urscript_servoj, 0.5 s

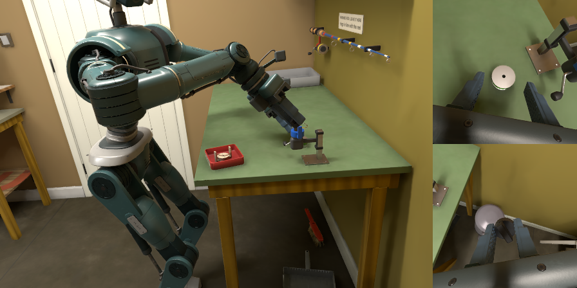R joints 89 61 -87 118 -126 71 -155, 537 -252 224, 67 -1 -75, 46 -79 42, 28. L joints 67 38 -86 103 -143 55 53, 554 86 76, 61 -28 -74, -41 -91 0, 61. Torso joints 412. Base. Camera 483 -991 503, -18 90 -41, 98 15 -10
servoj([1.5620, 1.0642, -1.5193, 2.0584, -2.1924, 1.2410, -2.7125]) # right
rq_move(191) # right
servoj([1.1617, 0.6717, -1.4940, 1.8052, -2.4935, 0.9552, 0.9273]) # left
rq_move(113) # left
set_torso([0.412])
set_base([0.000, 0.000, 0.0000])

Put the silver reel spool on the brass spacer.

rq_move(204) # right
servoj([1.1379, 0.6652, -1.4984, 1.7847, -2.5190, 0.9330, 0.9291]) # left
set_base([0.000, 0.000, -0.0001])
